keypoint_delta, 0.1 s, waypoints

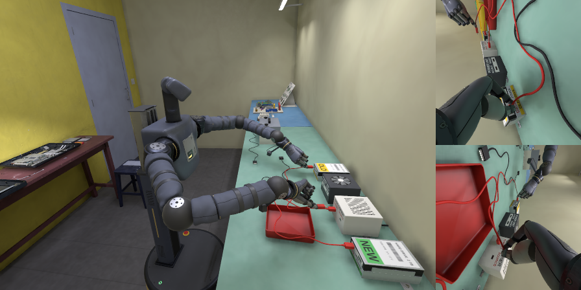R 322 523 665, 77 62 -14, 17 0 98, 0, tips 15 38 126, 16 52 126, 6 44 67, -10 42 59, -21 41 54. L 447 577 1062, 77 64 -1, 5 -5 100, 0, tips 15 -36 125, 17 -52 126, 6 -43 68, -10 -42 60, -21 -40 54. Base. Camera 627, -2 37 93, 100 6 0

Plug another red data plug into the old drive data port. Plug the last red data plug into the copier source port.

R500501500500499494502498503t501510497i501492498m500500500r500500500l500500500 L498504501505495498503497498t500491497i501506498m500500500r500500499l500499499 B500500500
